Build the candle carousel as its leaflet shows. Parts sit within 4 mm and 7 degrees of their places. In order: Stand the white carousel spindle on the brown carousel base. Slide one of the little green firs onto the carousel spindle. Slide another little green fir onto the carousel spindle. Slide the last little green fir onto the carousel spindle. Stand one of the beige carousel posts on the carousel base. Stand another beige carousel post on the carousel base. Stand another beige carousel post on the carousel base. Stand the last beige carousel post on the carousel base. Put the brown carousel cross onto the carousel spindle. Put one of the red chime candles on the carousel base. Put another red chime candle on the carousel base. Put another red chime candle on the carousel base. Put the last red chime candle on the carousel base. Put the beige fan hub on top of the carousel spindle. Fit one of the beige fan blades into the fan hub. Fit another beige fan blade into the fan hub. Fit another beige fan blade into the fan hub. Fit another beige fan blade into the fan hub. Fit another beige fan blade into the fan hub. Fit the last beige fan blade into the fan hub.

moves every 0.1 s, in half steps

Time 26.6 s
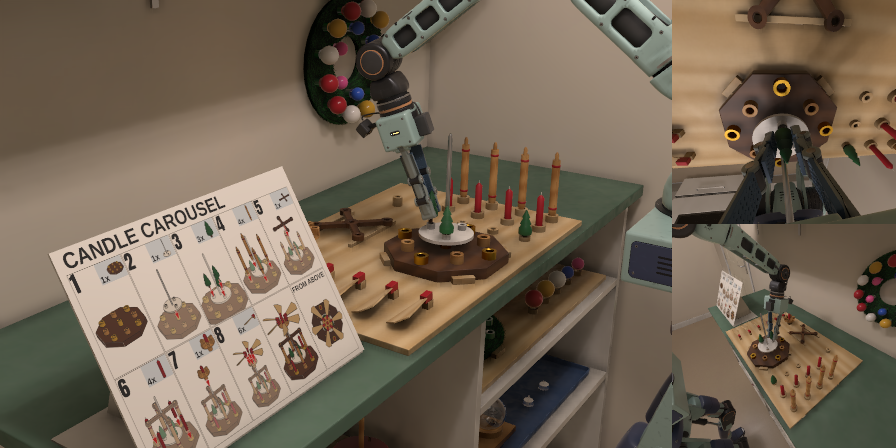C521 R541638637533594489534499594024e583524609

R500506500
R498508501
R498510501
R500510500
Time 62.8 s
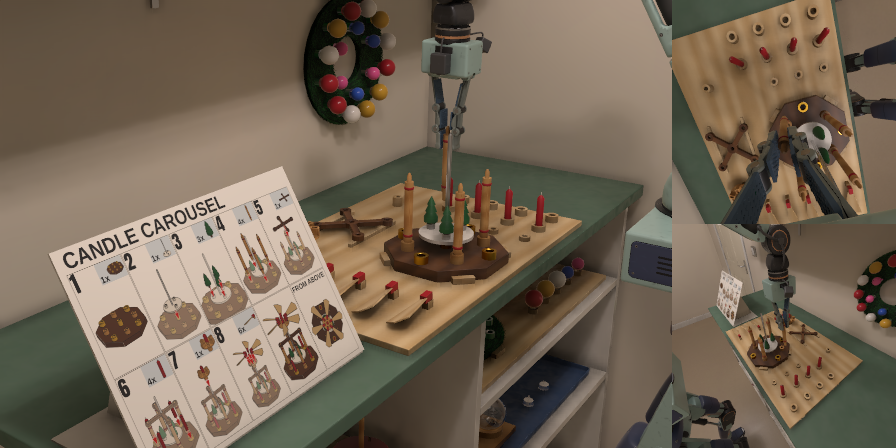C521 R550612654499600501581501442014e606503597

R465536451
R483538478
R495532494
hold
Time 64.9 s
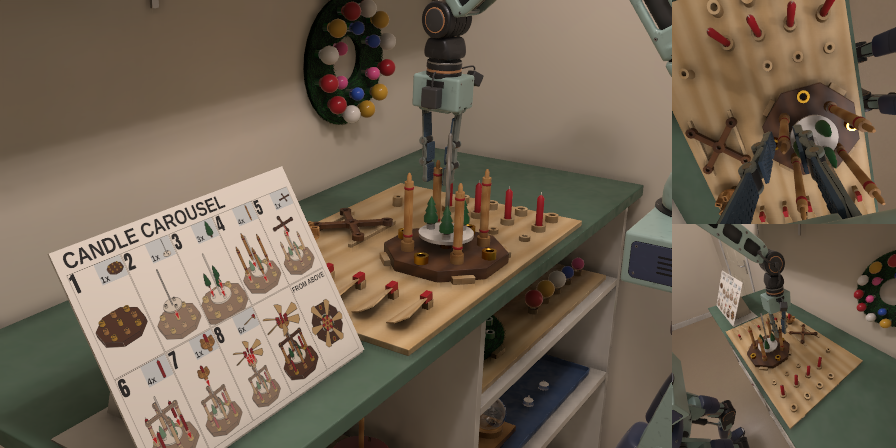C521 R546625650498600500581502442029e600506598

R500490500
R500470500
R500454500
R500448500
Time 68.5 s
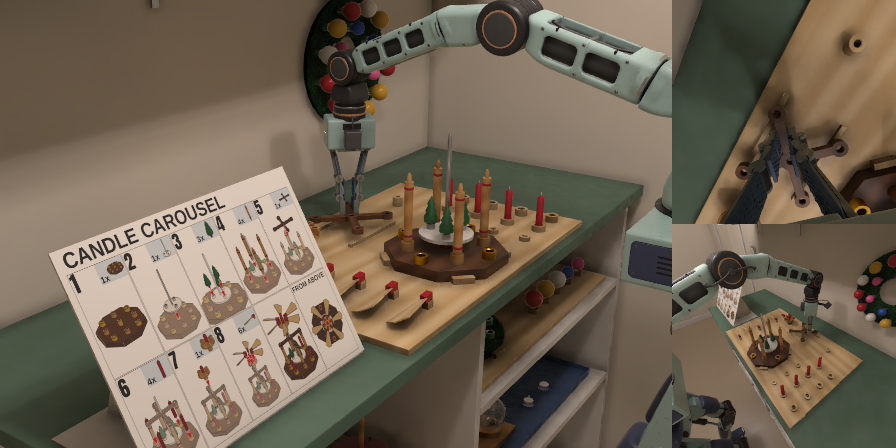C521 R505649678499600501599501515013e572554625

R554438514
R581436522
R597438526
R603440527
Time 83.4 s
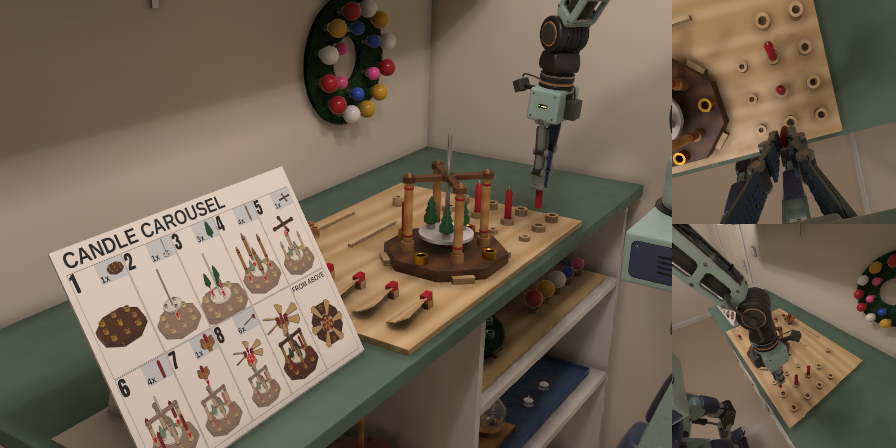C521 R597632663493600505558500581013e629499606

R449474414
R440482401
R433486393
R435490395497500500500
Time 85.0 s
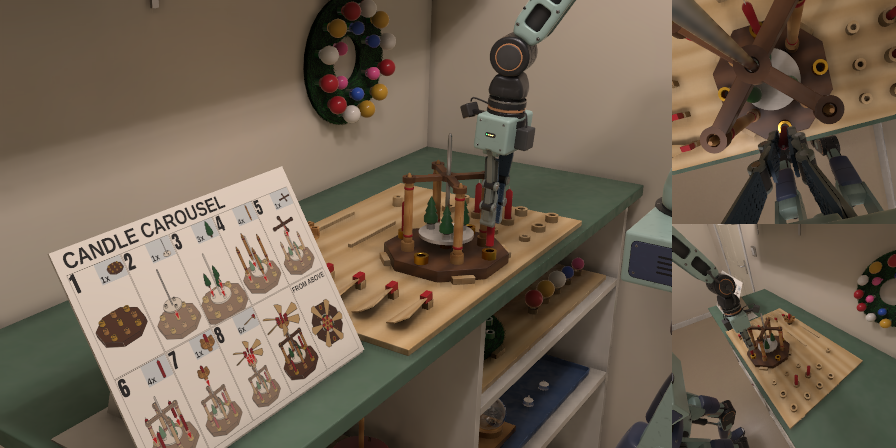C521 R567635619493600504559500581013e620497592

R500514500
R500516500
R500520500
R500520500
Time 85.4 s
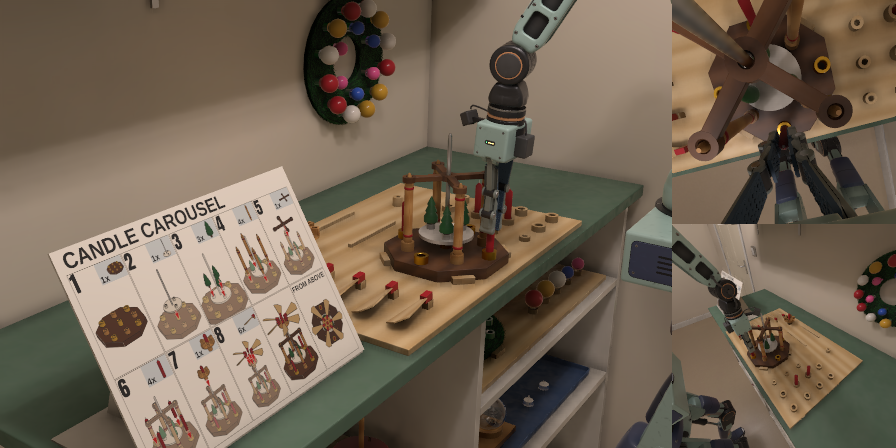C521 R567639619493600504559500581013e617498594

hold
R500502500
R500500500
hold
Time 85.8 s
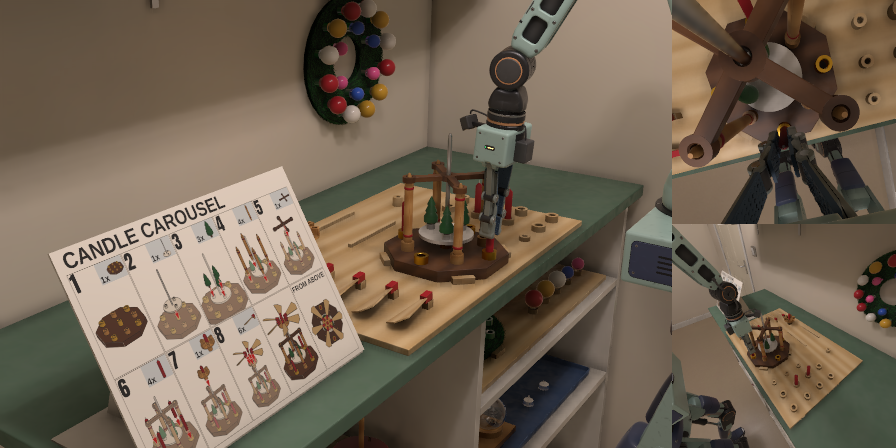C521 R567640619493600504559500581013e616498594

R500500500500500500513
hold
hold
hold
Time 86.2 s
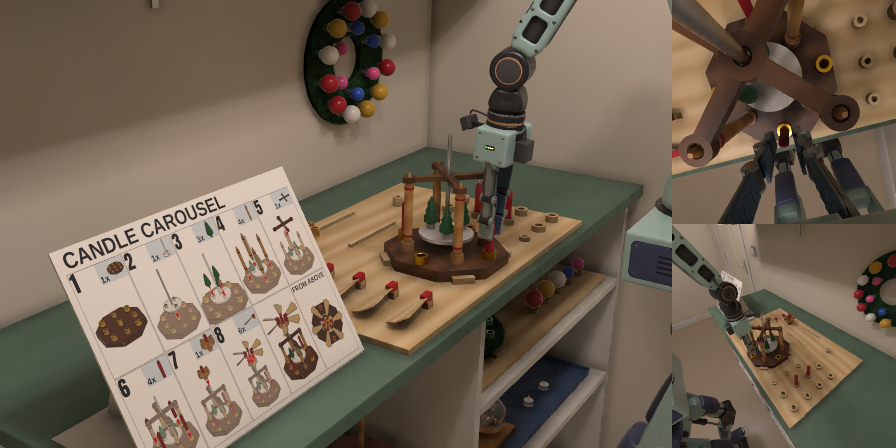C521 R567640619493600504558500581026e616498594

R502498499500500500506
R512488492
R524474485
R525464486499506498500
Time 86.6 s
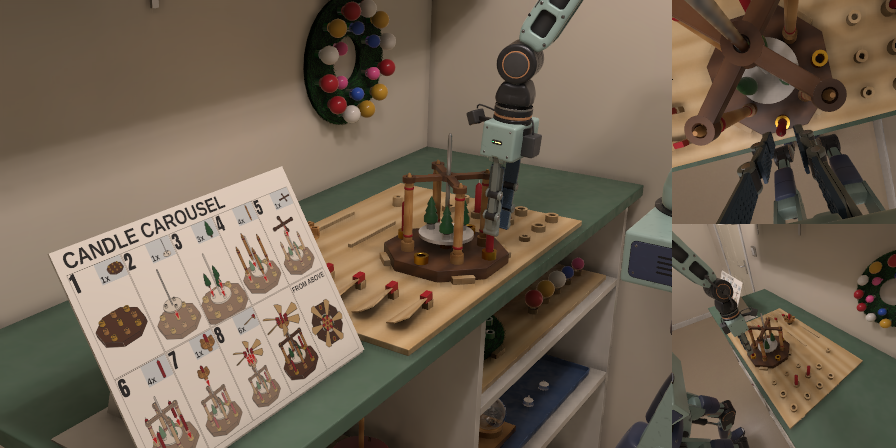C521 R570636617493600504559500581032e620497592

R519458494497512497500
R512460516496518495500
R509464537495524494500
R525476553492530494500
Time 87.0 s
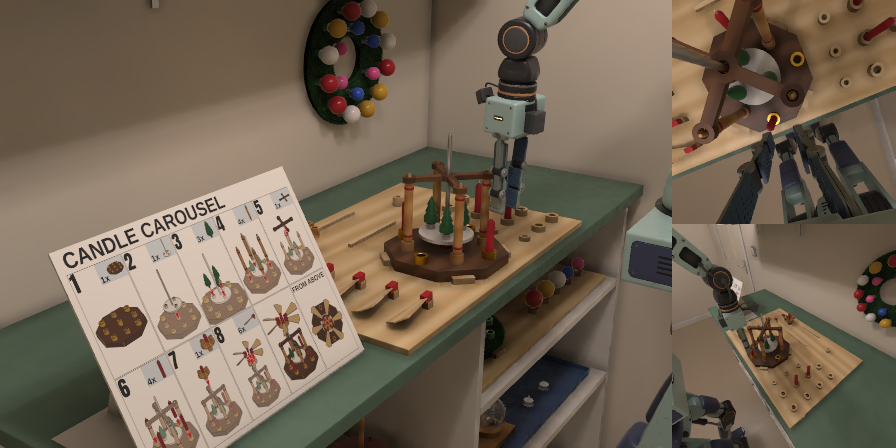C521 R573628622497600502571501571032e626495588

R545488564491538492500
R554498580489546491500
R548506594486552491500e486516563
R531512606485554492500
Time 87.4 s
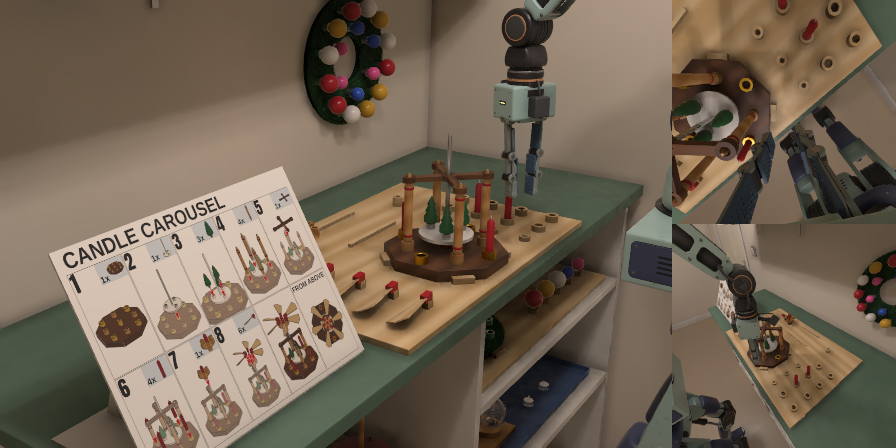C521 R583628637502600494589501545032e625496596

R519516613485554492500
R509518614485552495500
R504520611487548498500
R503518606490540498500
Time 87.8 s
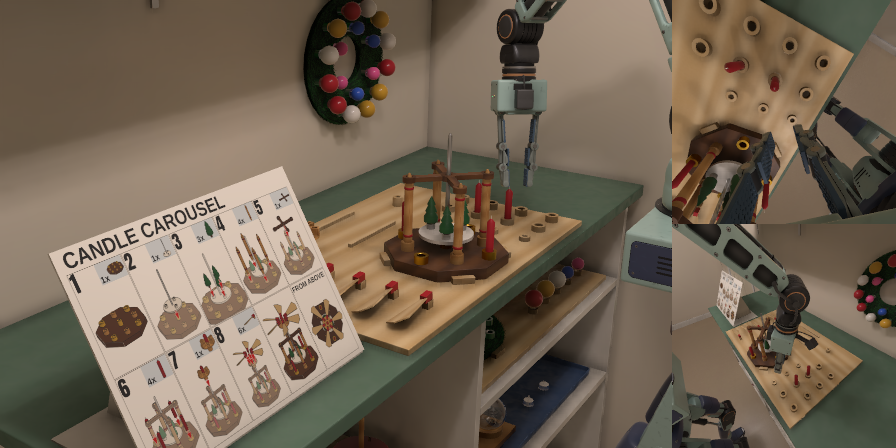C521 R586632665500598479600501503032e619506617

R501516592494530500500
R500512567497520500500
R500506540498510501500
R499502520
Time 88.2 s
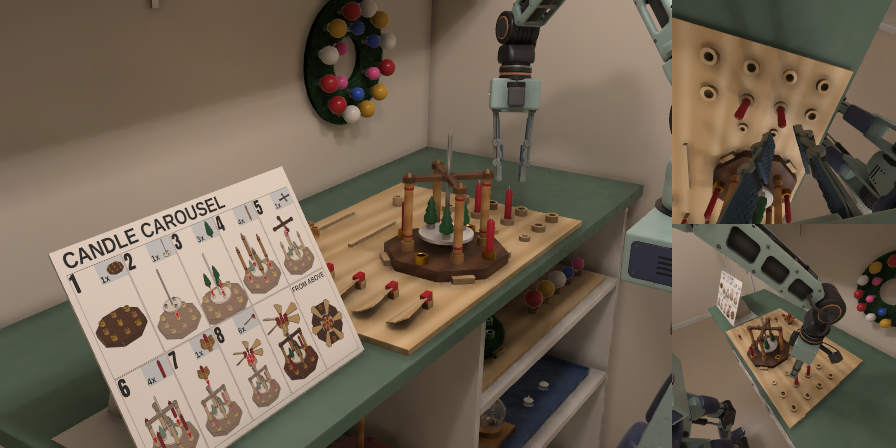C521 R586634678497597476599501490032e616515629

hold
hold
hold
hold
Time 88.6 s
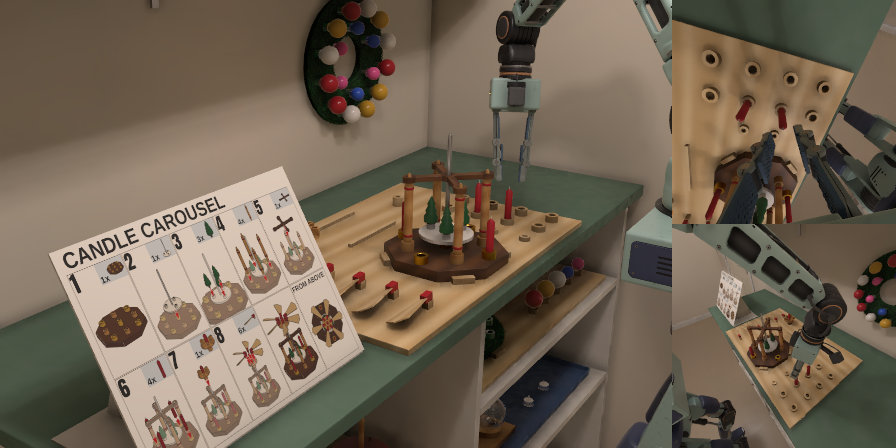C521 R586634678497597477599501490032e616515629

R499526498
R499552498
R500556500
R500548500500500500478
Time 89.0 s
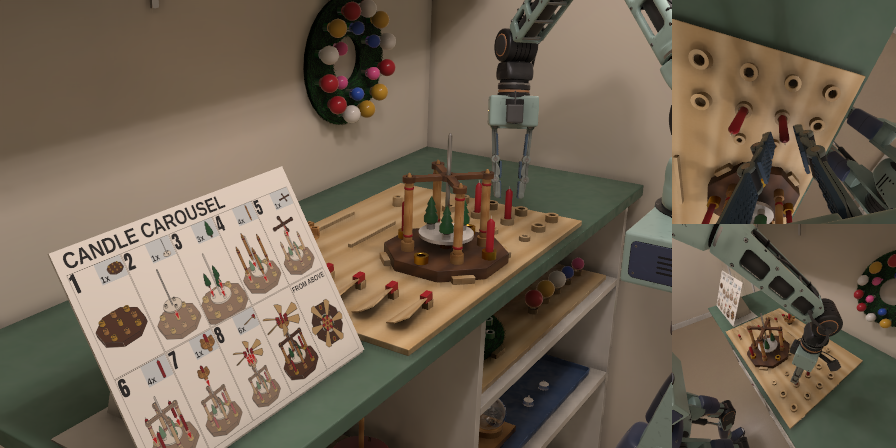C521 R586644678497597476600501490031e615518632

R502528499
R500508500
hold
hold
hold
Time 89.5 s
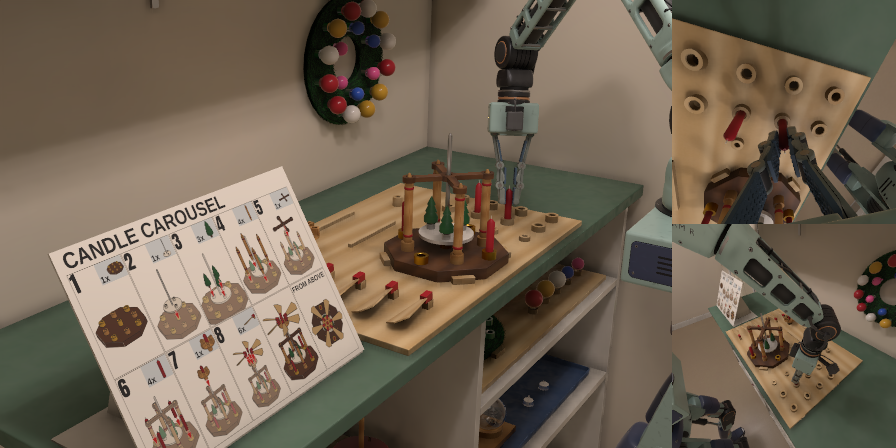C521 R586646678497597476600501490013e614520634

R500496500500500500496
R500480500500500500504
R500462500
R497444497500504500500
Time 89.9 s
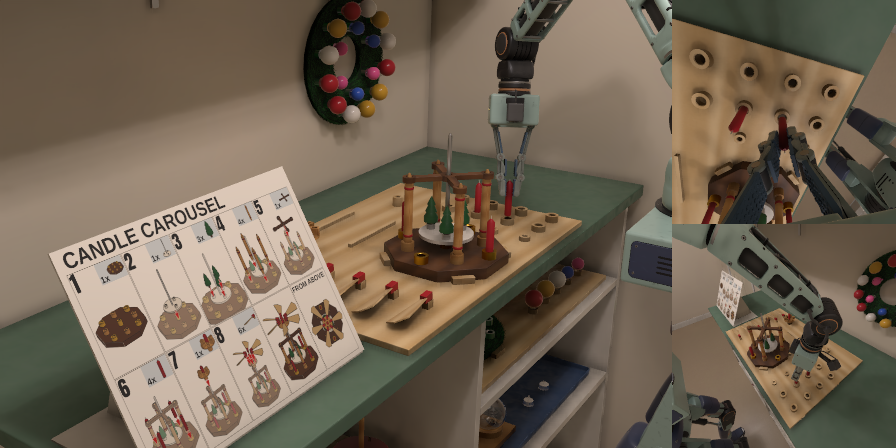C521 R586640678497597477599501490013e615518632

R492436491500508500500
R480442475500514500500
R465450457499520498500
R445462437499532498500
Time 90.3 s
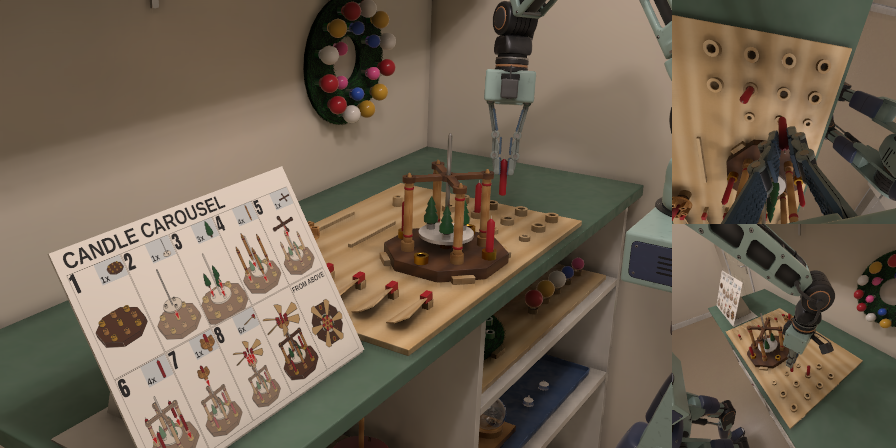C521 R580628671494597478597501476013e616511623

R433474423500540500500
R430490417498542501500
R433506420498542501500
R449524441498532501500
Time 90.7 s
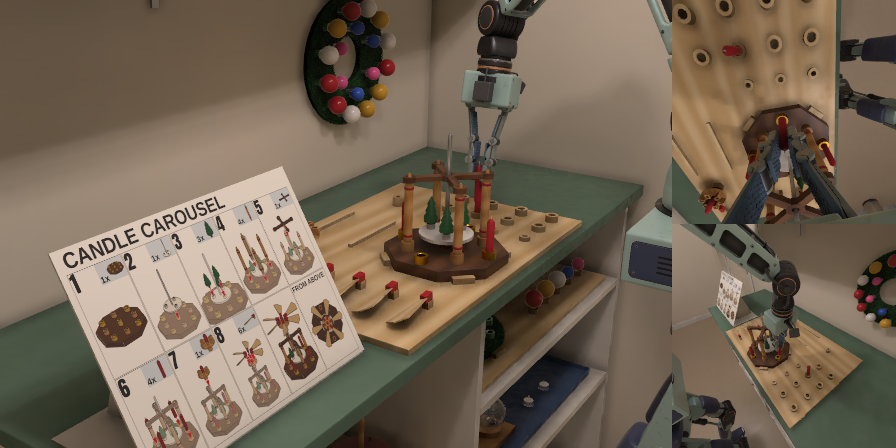C521 R565627653487597481585501448013e614505611

R468534464498520501500
R486538481498512501500
R496532495
R500520500
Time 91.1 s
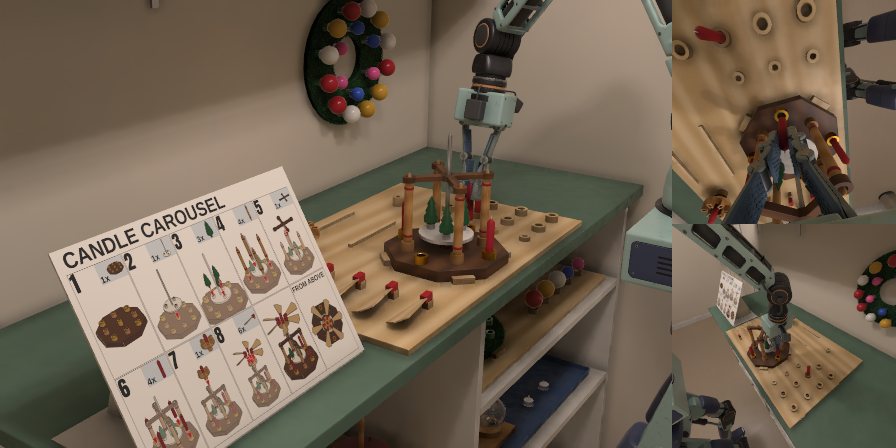C521 R562635650485597481581501441013e611506612

R500508500
hold
hold
R500504500503500497500
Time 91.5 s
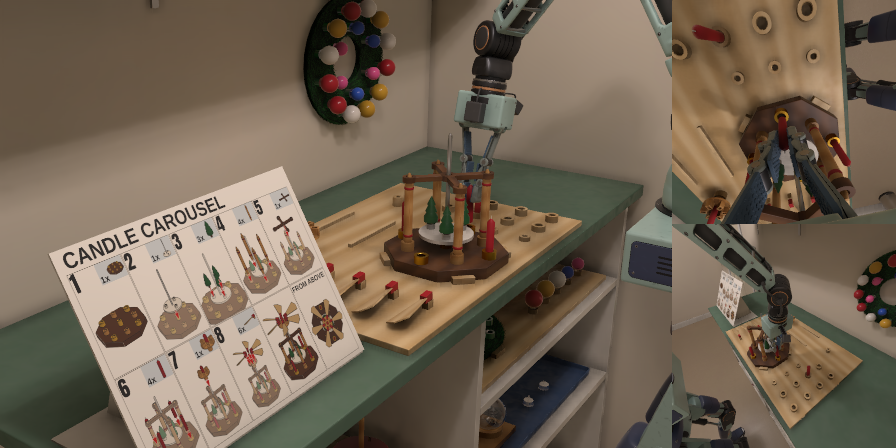C521 R562635650485597481581501441013e611506612

R500510500505500496500
R500514500
R501516502502500499500
R501520502
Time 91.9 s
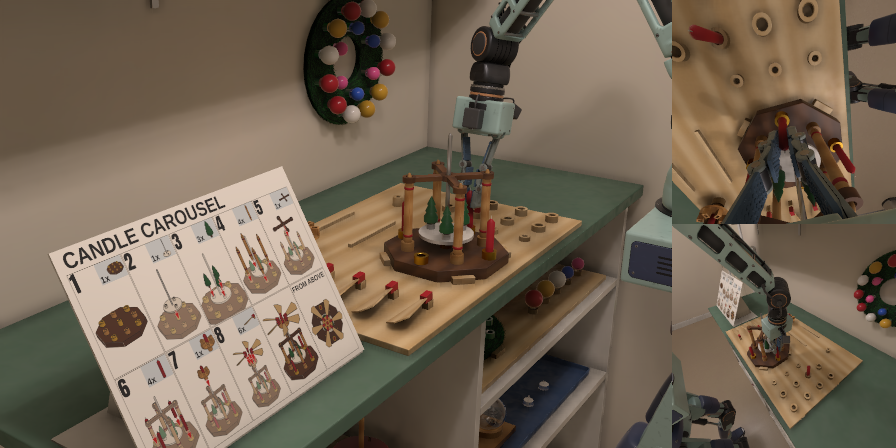C521 R562638650487598483581501442013e609507612

R500520500
R500514500
hold
hold
hold
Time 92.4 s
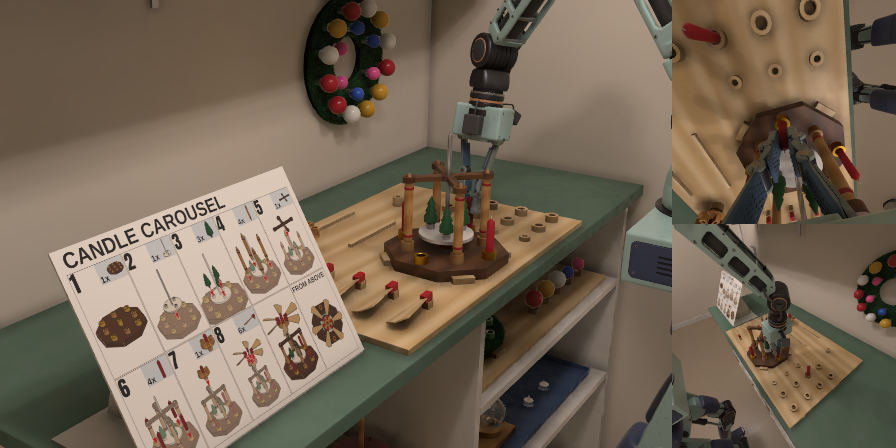C521 R562641650487598483581501441013e608508614

R500500500500500500513
hold
hold
hold
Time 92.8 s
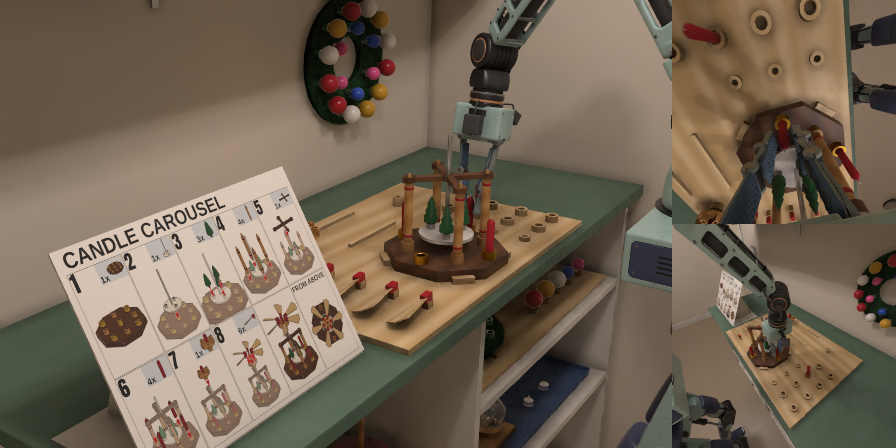C521 R562641650487598483581501441026e608508614

R501498502500500500506
R508486512
R518472527
R528462544503500497500
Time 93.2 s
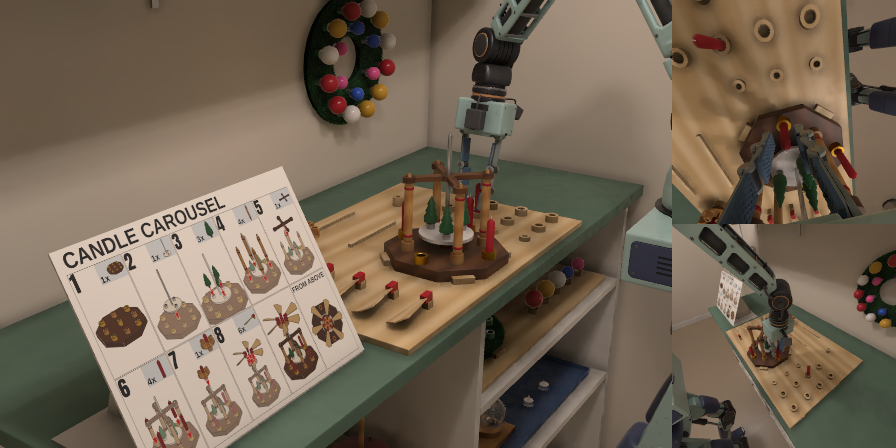C521 R564637653487598483581501442032e610507613

R531460563508500493500
R530472580516500488500
R525484595524500482500
R516502600528500478500
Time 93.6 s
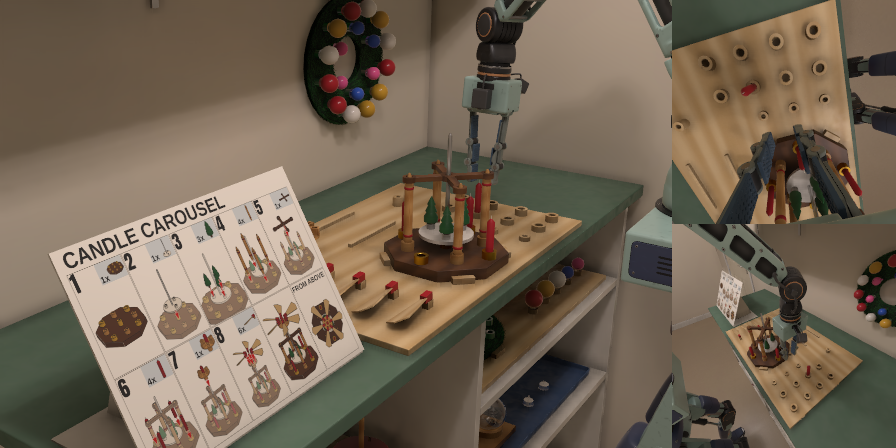C521 R570631667493599492581501441032e609508613

R508516597530500479500
R503516577524500485500
R502512551515500490500
R501508526507500496500
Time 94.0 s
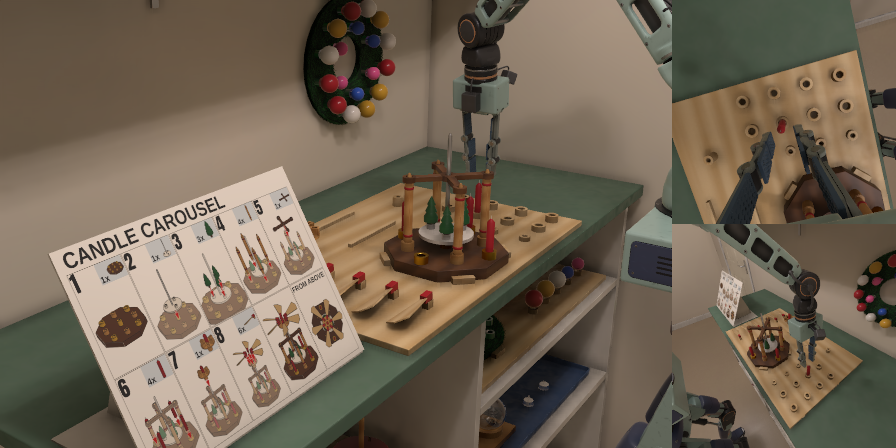C521 R572633686507599510581500441032e601513616

R499504508
hold
hold
hold
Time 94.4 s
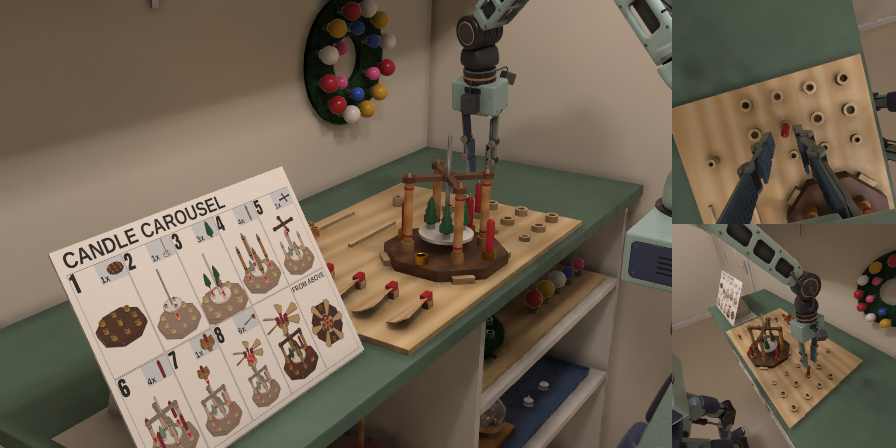C521 R572634688507599512581501441032e601514616

R499526498
R499550498
R499558498e489522523
R500548500500500500478
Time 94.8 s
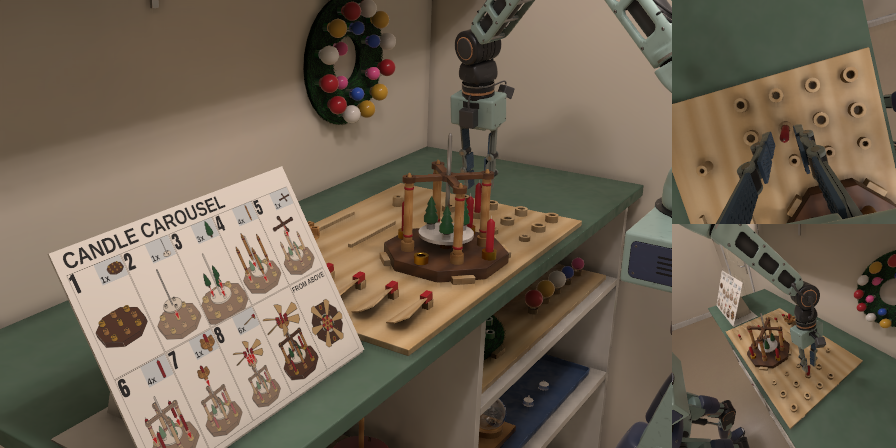C521 R572642687507599512581501442032e598517619

R500526500
R499508498
hold
R500498500500500500495
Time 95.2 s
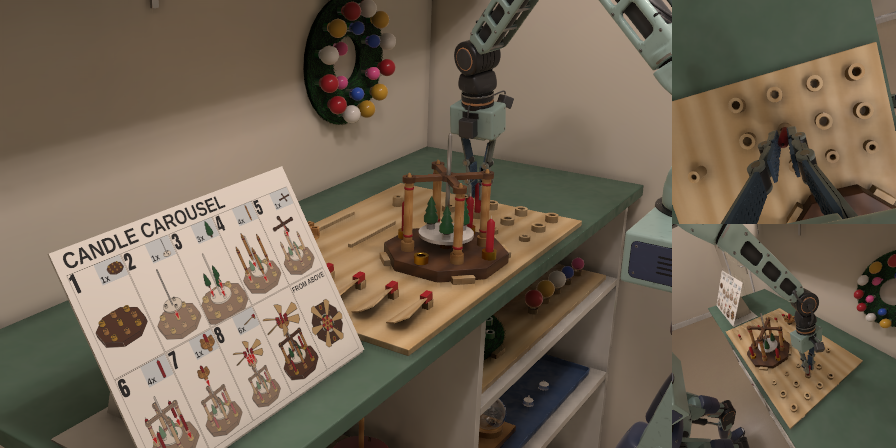C521 R572646687507599512581501442013e598519621

R500500500
R500496500
R500480500
R500462500
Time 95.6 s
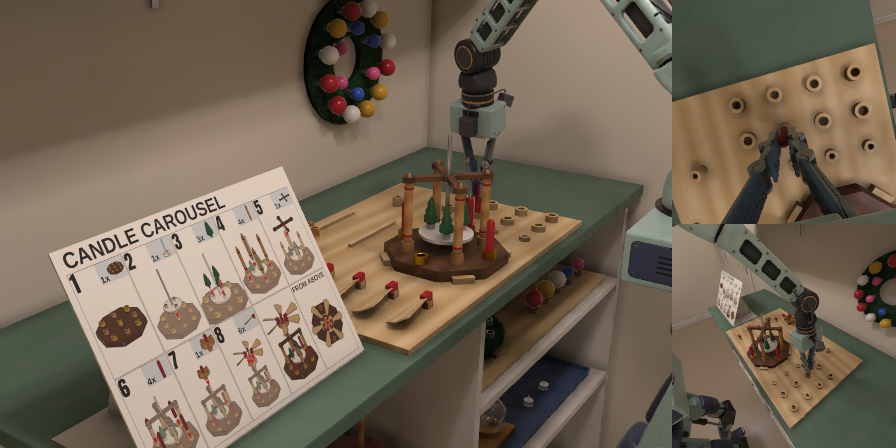C521 R572644687508599512581501441013e598518620

R495452497
R485450489
R462460472
R438472456
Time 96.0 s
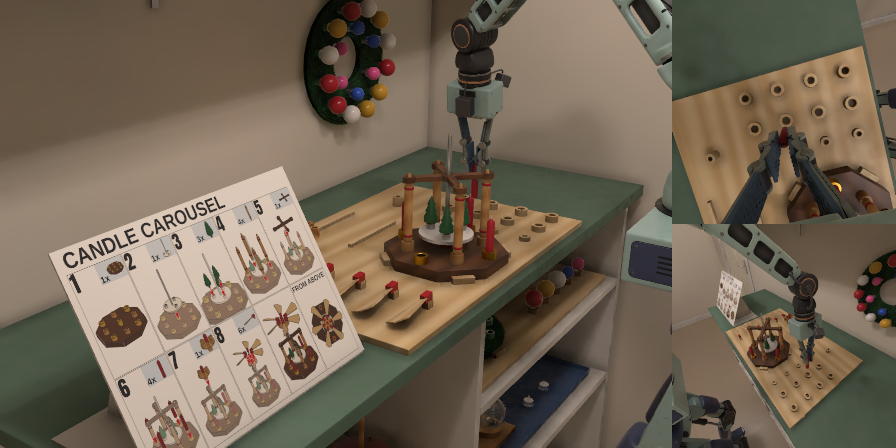C521 R568634684507599512581501441013e600513615

R419484441
R408488432
R407490430
R406490428
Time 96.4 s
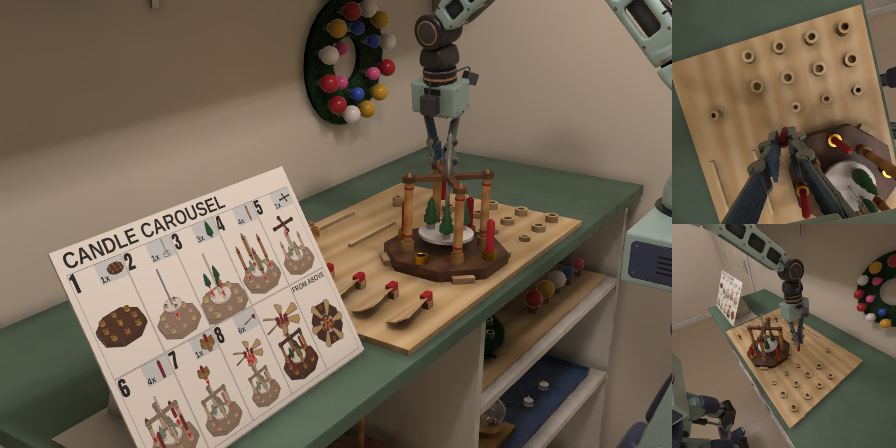C521 R549631670508599512581501441013e593514607

R406492426
R410492425
R415494418
R422498411
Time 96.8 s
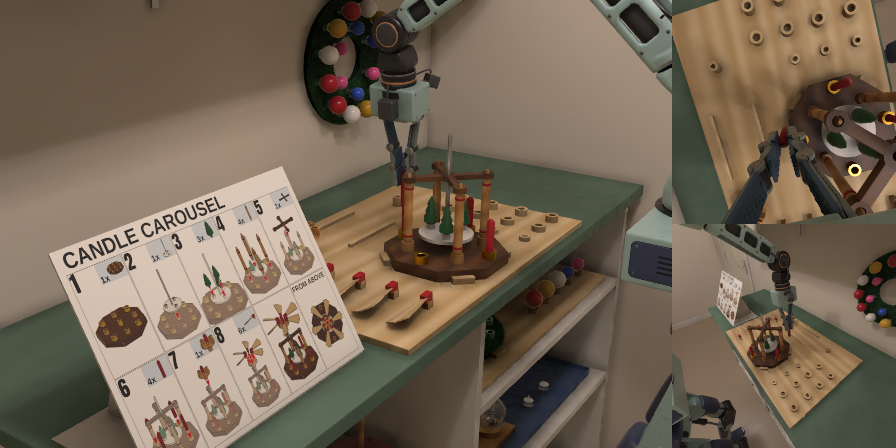C521 R529629653508599512581501441013e585517599

R434500403
R453502400
R484502405
R513500412
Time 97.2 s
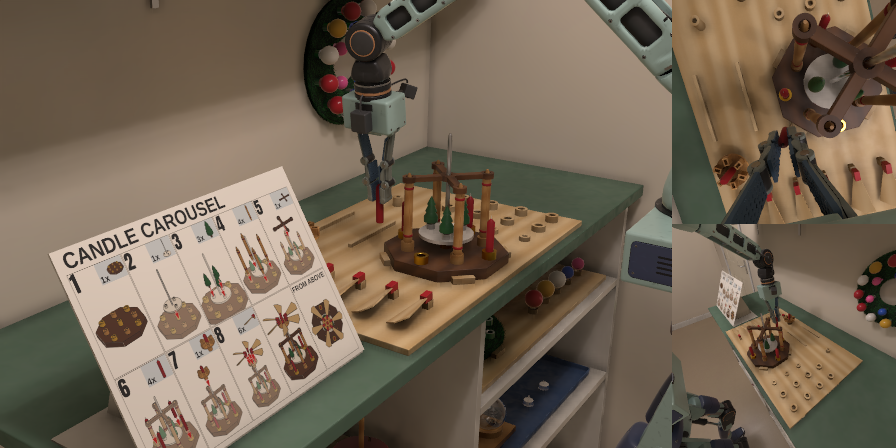C521 R518629631507599512581501441013e582517589

R548498421
R571498430
R570506447
R558516466
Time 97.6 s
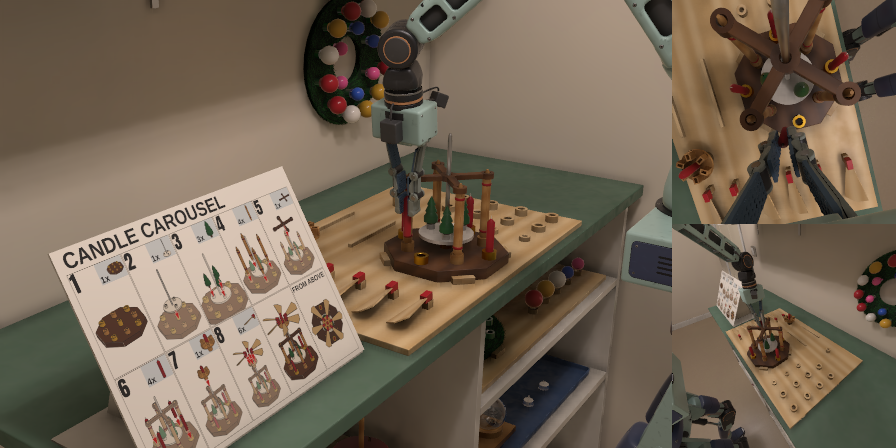C521 R531630616506599512581502442013e592508581

R534524484
R513526494
R502518499
hold
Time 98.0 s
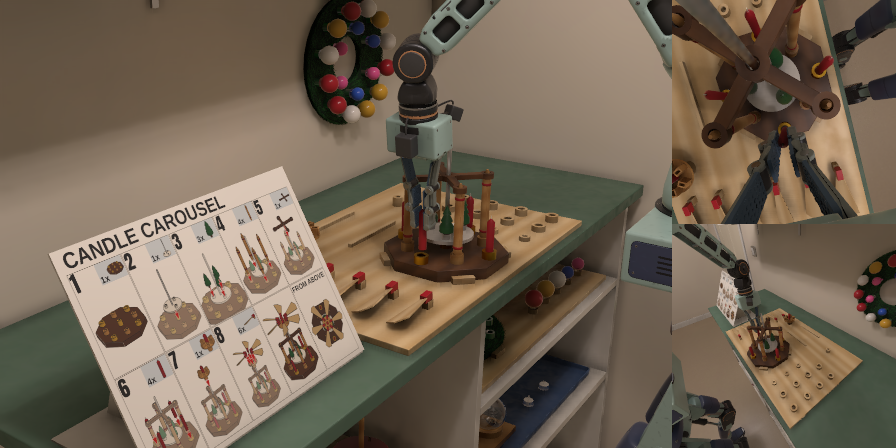C521 R536635613507599511581501441013e592508580

R500500500
hold
hold
R500500500507500496500
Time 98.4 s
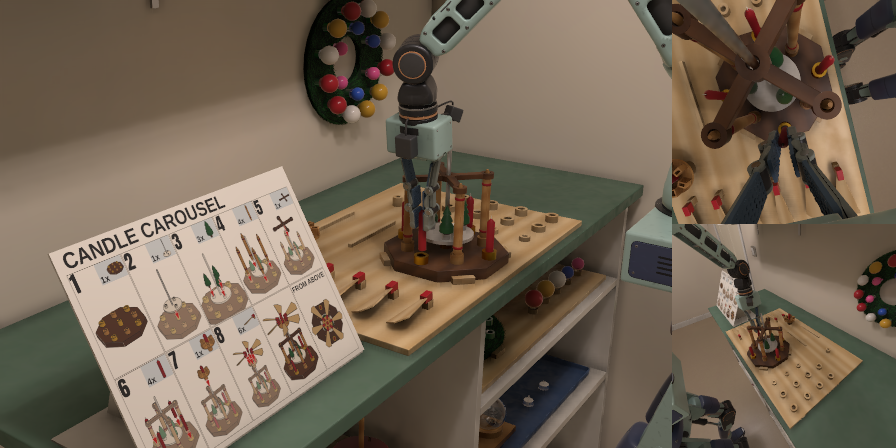C521 R536635613507599511581501441013e592508580

R500500500512500492500e488508486
R499500498510500494500
R500500500503500497500
hold
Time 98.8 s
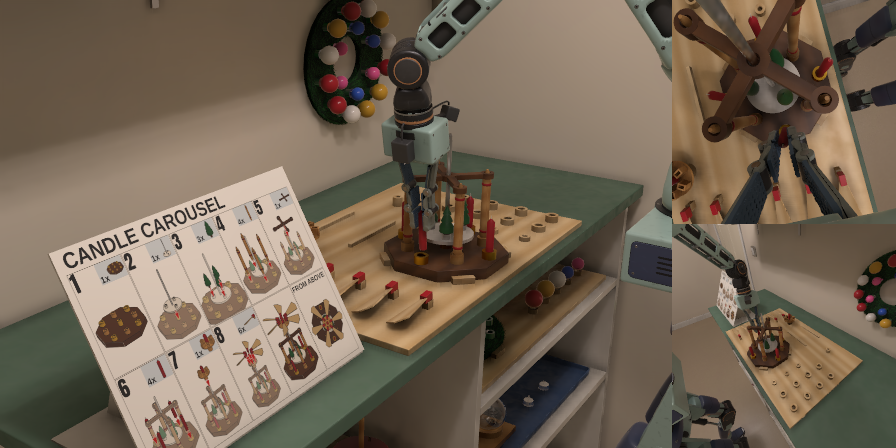C521 R535635613511598518581501442013e590509578

hold
R500508500
R500514500
R501516502
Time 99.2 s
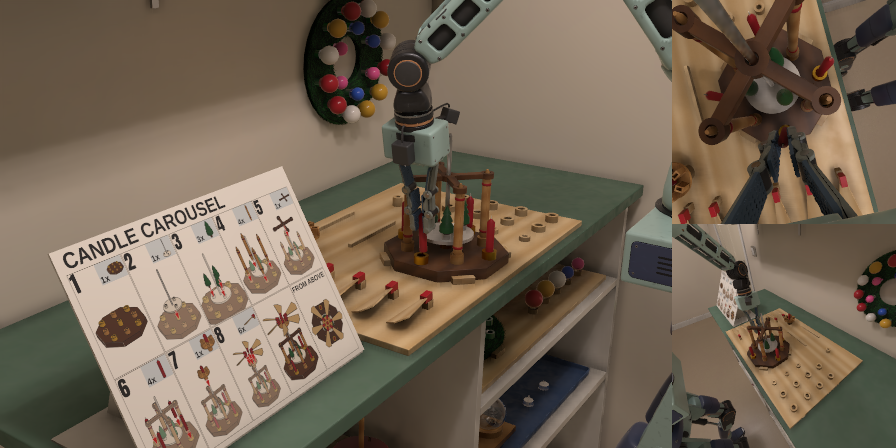C521 R535636613511598517581501442013e590509578

R500516500
R500518500
R500526500
hold
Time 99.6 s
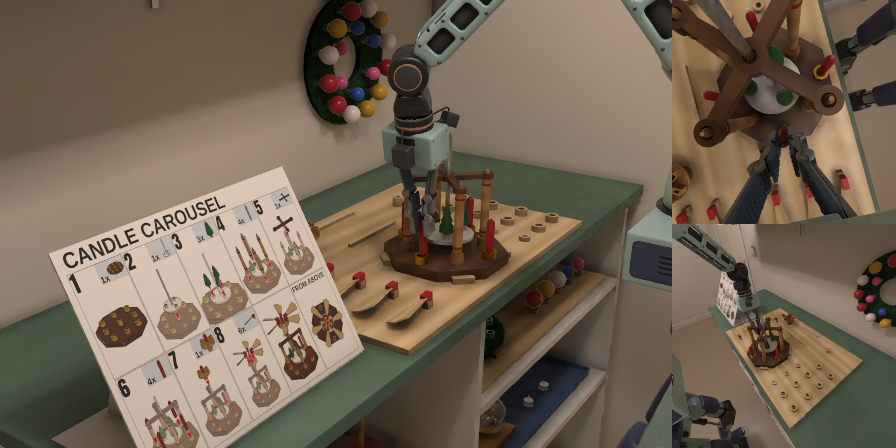C521 R535637613511598517581501442013e588510578

hold
R501526502
hold
R501522502
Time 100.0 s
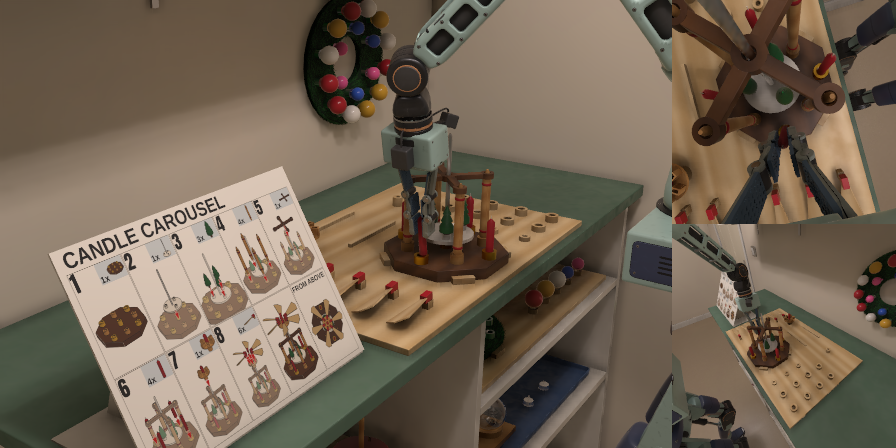C521 R535638613511598517581501441013e588510578

R503512503
R503500503
R503488503
R501478502
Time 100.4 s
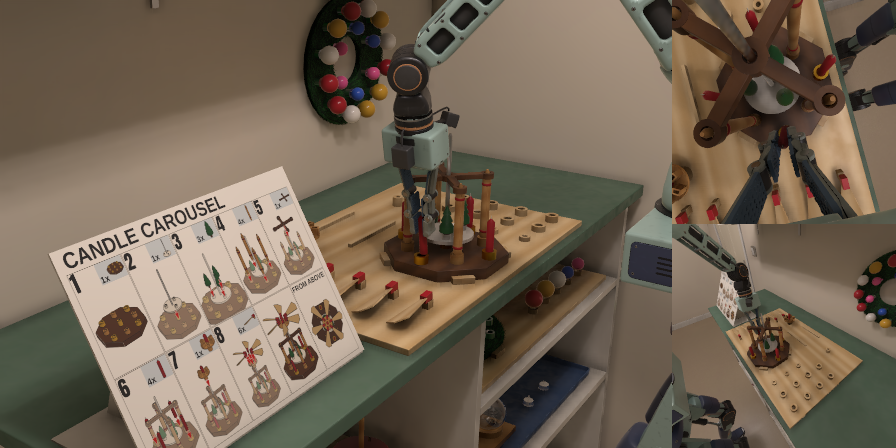C521 R535637614511598517581501441013e589510578

R502484499
R500494500
hold
hold
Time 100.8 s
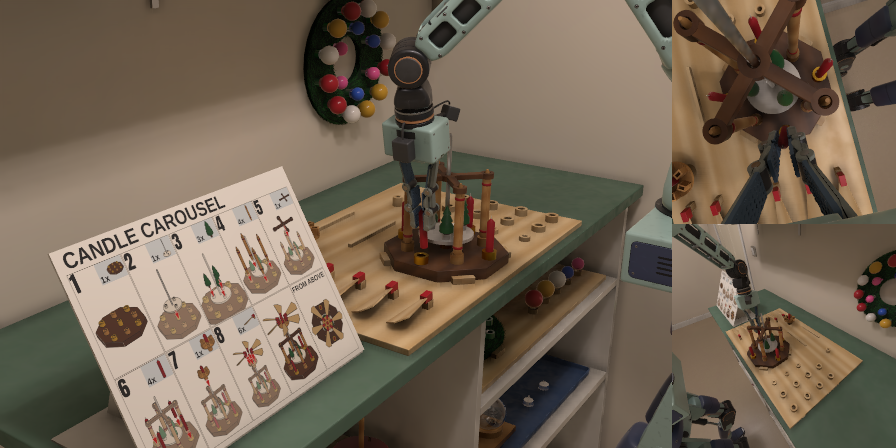C521 R536634614511598517581501442013e591509578

R500502500491500508500
R500504500483500514500
R501502502488500511500
hold
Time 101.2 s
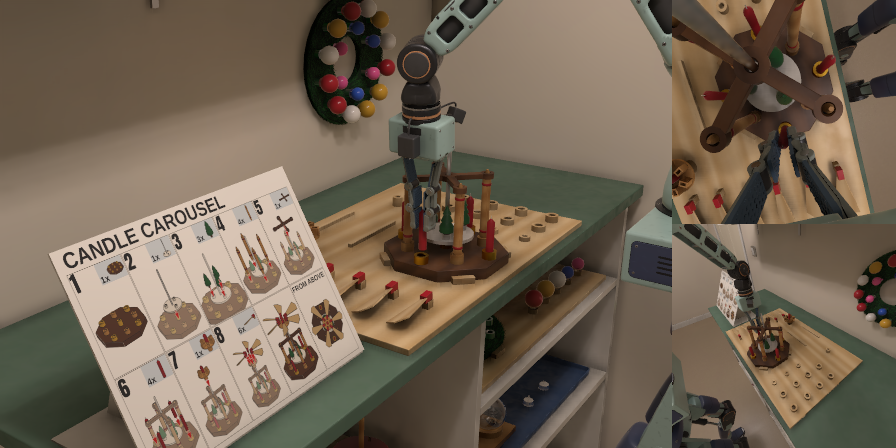C521 R536635614504599510581502441013e593507582

hold
hold
R500504500498500501500
R499510498498500504500
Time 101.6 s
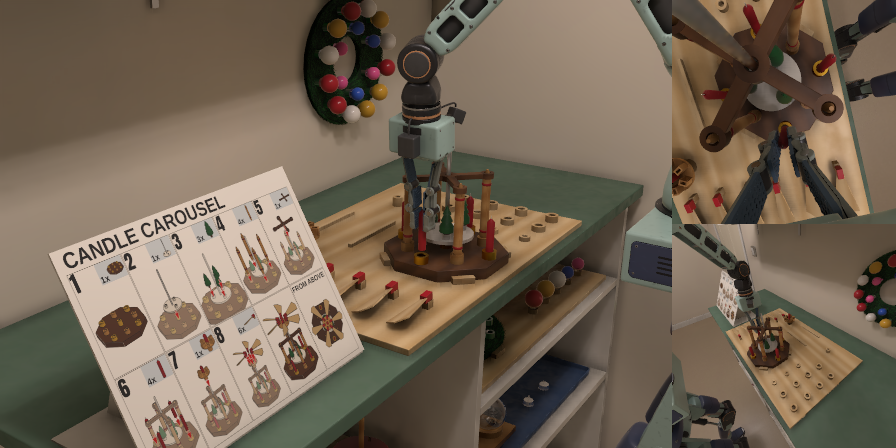C521 R536635614504599509581502442013e593507582

R499516498
R500518500
R500520500
R500520500
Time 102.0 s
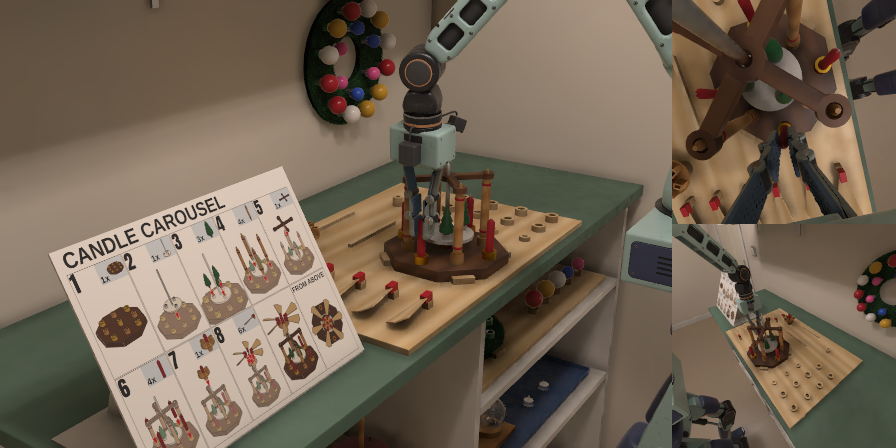C521 R535639613503600509581503441013e592508583

R500512500
hold
hold
R500500500500500500513
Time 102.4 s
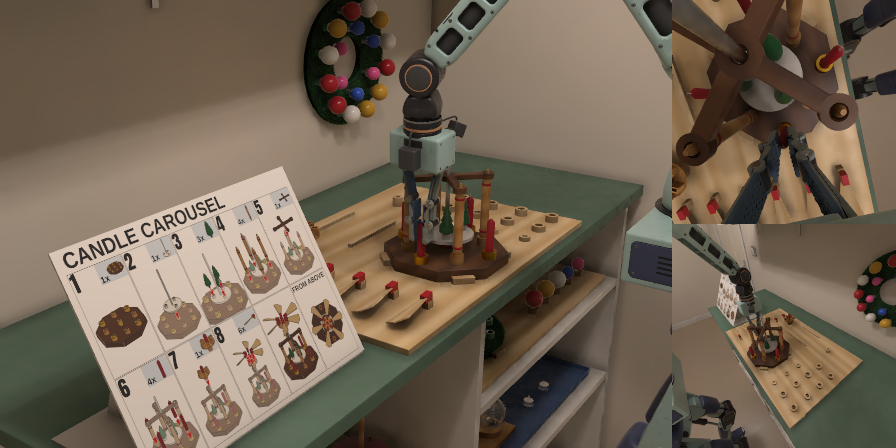C521 R535641613503600509581503442013e591509583

hold
hold
hold
R499498498500500500508
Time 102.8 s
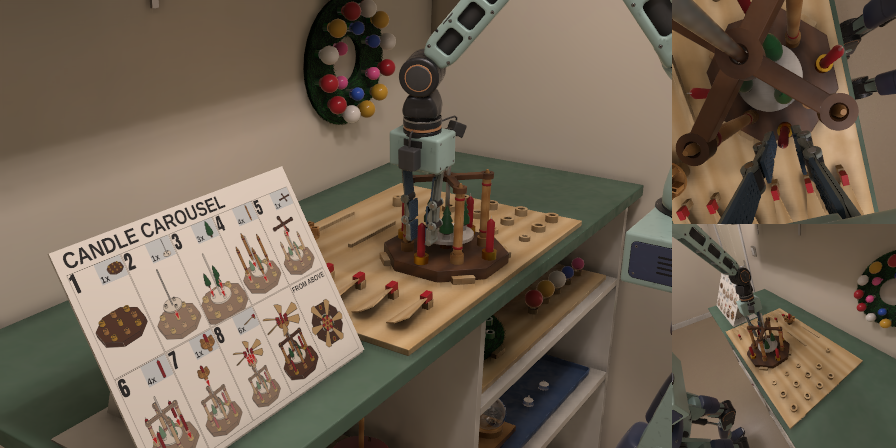C521 R535641613503600509581503441027e591509583

R491486487
R480472475500498500500
R468466475498494501500
R453466486498488501500
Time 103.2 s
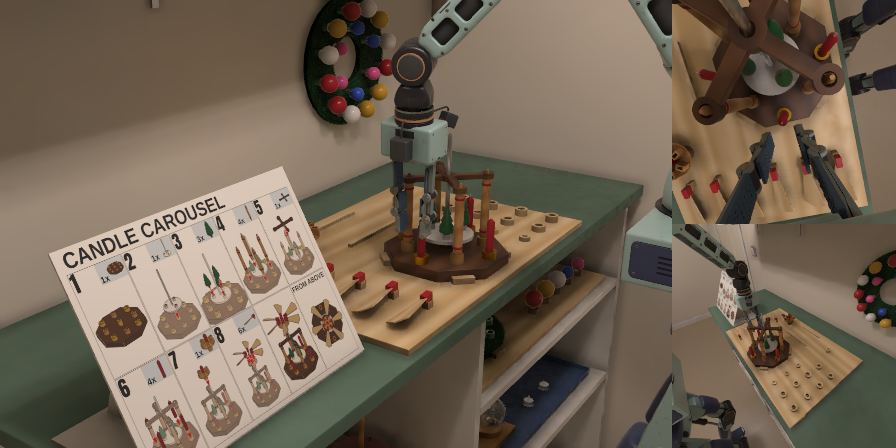C521 R530635609502600509583503444034e592508581

R432476514497478500500
R415486540496468501500
R402496562494458502500
R400502574494454502500
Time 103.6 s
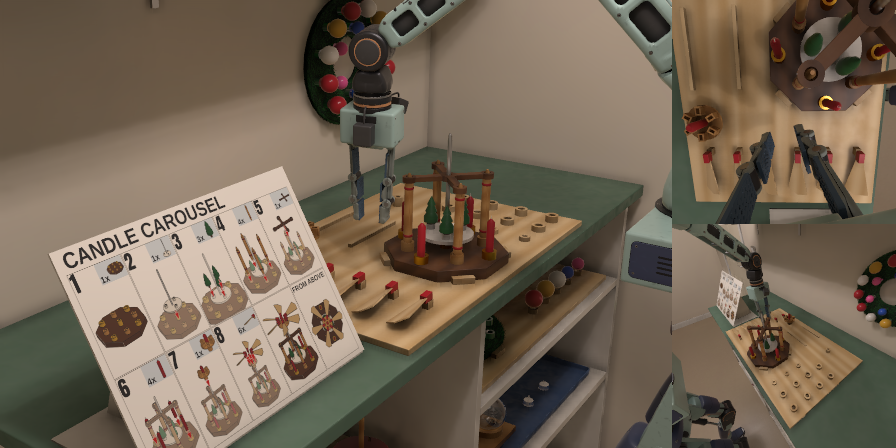C521 R511632619500600506595502468034e584515587

R398506578493454501500
R401506576493456501500
R410506571496462501500
R419506565497470503500
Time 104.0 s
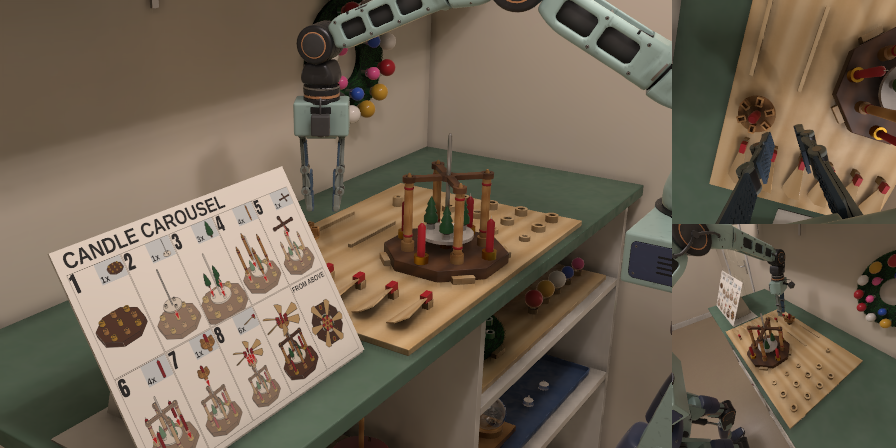C521 R491633635500600501600500498034e570535602

R434506552498478504500
R454504538500488503500
R475500520501494502500
R490500506
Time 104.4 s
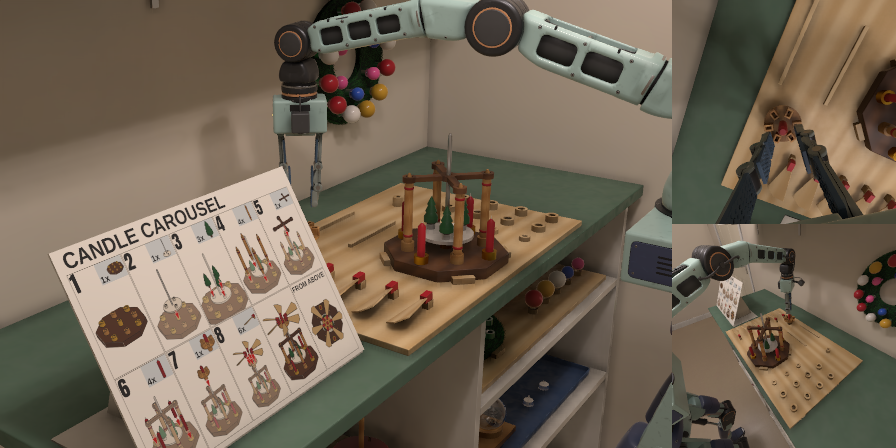C521 R482634642500600500600500507034e563553608

hold
hold
R497522500
R497544500
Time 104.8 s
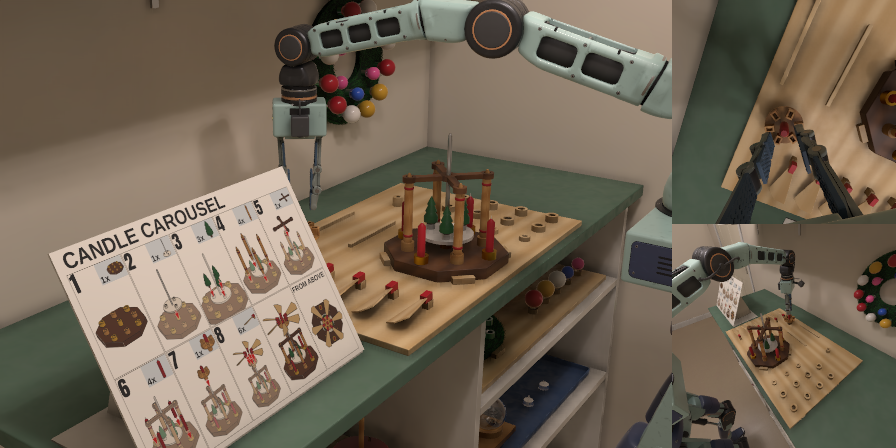C521 R482637642499600501600501507034e563553608

R499550498
R500542500500500500466
R500522500
hold
